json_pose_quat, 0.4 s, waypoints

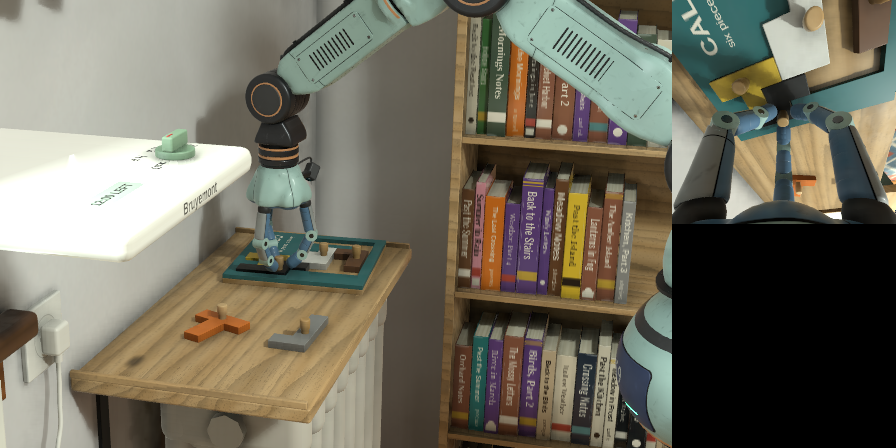R 530 -225 876, -1 -2 -100, -48 88 -1, 19, tips 0 -18 146, 15 8 146, -15 8 146. Camera 446 1364 1443, 0 -95 -31, -100 0 1
{"arm": {"position": [0.530, -0.225, 0.876], "rotation": [0.005, 0.249, -0.968, 0.009], "gripper": 0.019, "thumb": [0.000, -0.018, 0.146], "index": [0.015, 0.008, 0.146], "middle": [-0.015, 0.008, 0.146]}}

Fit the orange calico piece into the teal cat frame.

{"arm": {"position": [0.534, -0.216, 0.901], "gripper": 0.026, "thumb": [0.000, -0.021, 0.146], "index": [0.018, 0.010, 0.146], "middle": [-0.019, 0.010, 0.146]}}
